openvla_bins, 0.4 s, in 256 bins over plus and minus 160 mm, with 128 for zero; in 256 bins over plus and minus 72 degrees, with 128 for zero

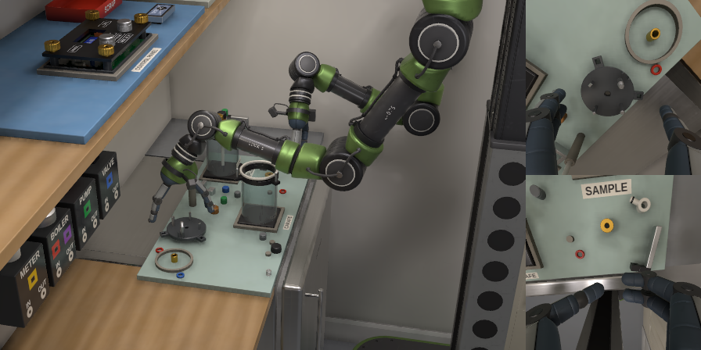R 97 -63 2183, 0 87 49, 21 -48 85, 21, tips 0 -20 130, 12 19 130, -12 19 131. L -203 90 1954, 0 87 49, -92 19 -34, 126, tips 0 75 145, 12 -73 147, -12 -73 147. Base. Camera 1117, 0 -87 -49

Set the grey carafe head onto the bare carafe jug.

128 128 128 128 128 128 42 128 128 128 128 128 128 128 128 128 128 146 137 128 128 128 255 128 128 128 128 128 128 128 128 128 128 128 128
